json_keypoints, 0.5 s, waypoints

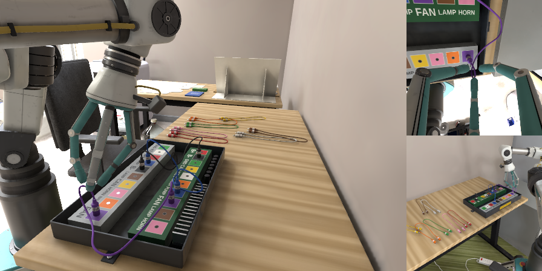R 188 -459 108, -34 -4 -94, -89 -30 33, 22, tips 0 -17 199, 15 9 199, -15 9 199. Base. Camera 187 -887 346, 44 82 -36, 89 -46 2
{"arm": {"points": [228.4, -454.0, 220.7, 206.4, -452.9, 100.9, 169.3, -465.3, 114.8], "thumb": [0.0, -17.0, 199.4], "index": [14.7, 8.6, 199.4], "middle": [-15.1, 8.9, 199.4]}, "base": [0.0, 0.0, 0.000]}

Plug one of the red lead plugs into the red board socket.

{"arm": {"points": [242.2, -441.8, 258.0, 236.0, -420.5, 138.3, 207.0, -448.9, 141.7], "thumb": [0.0, -16.9, 199.1], "index": [14.2, 8.5, 199.3], "middle": [-14.9, 8.9, 199.3]}, "base": [0.1, 0.0, 0.000]}
